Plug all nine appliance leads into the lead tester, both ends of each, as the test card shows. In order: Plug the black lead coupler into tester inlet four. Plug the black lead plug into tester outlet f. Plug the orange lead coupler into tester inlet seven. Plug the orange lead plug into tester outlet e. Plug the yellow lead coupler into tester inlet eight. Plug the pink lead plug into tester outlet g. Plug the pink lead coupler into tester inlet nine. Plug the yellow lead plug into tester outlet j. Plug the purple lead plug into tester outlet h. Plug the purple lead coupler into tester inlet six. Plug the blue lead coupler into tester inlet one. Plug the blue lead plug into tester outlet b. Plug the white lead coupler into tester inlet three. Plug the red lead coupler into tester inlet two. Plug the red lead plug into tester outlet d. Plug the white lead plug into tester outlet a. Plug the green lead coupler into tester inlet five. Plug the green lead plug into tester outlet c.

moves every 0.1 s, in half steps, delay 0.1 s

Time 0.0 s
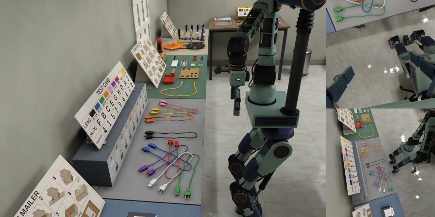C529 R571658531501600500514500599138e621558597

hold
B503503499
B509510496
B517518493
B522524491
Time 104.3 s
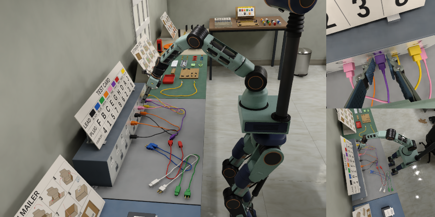C529 R457712671452588508517500599033e539599613

R519478495
R540458480500498500500
R559450452500490500500
R573456423499480498500
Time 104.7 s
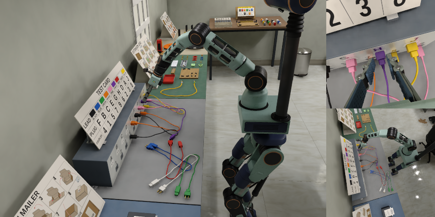C529 R462707669452587508516500599033e543593611

R573476401499464496500e560436477
R570496387500450496500e549454483
R565508385500444494500
R562510384500444494500
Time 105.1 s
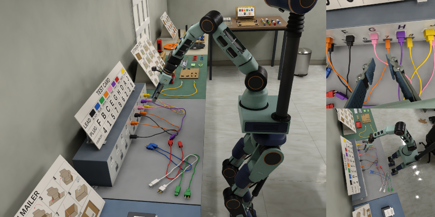C529 R477701649452588496491499600033e556579607

R564512381500442494500
R565514379500442496500
R562520384500444496500
R559534392500446496500
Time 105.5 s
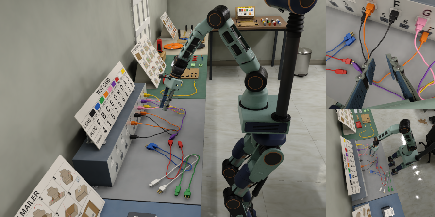C529 R491703623461589479451499587033e564573604

R548562409500448496500
R538582432500456496500
R521576464501476497500e450538519
R508558486499490498500e460534518
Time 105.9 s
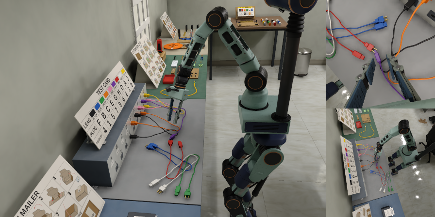C529 R502715603473591467422500563033e560575605

R503532497
R501510502500500500500
hold
hold
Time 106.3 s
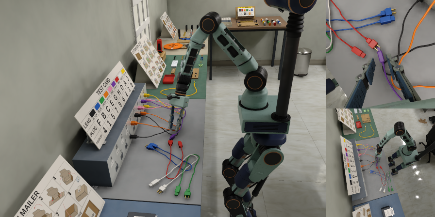C529 R503724602476591466420501559033e554580608

R508514505517500500483
R517528511536500499500
R516538509547500499500
R510542509547498499500
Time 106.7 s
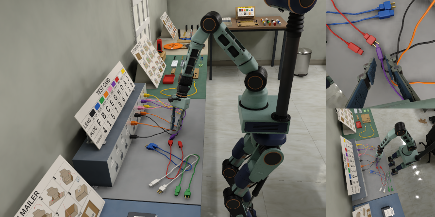C529 R505727603476595478419493559022e555579605

R505540507532498499500
R499534503511500500500
R496520501
hold
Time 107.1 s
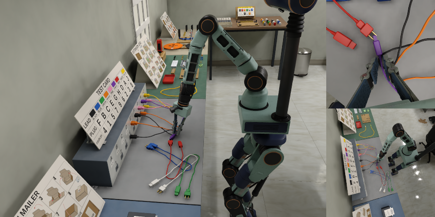C529 R507735604477597500419480555016e551583609

hold
hold
R501500502500500500484
R500500500
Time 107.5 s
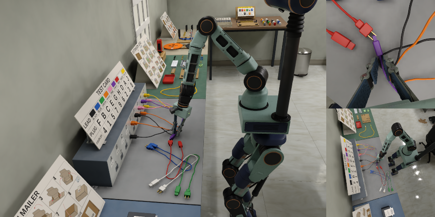C529 R506736604476597500419480555016e551584611

hold
hold
hold
hold
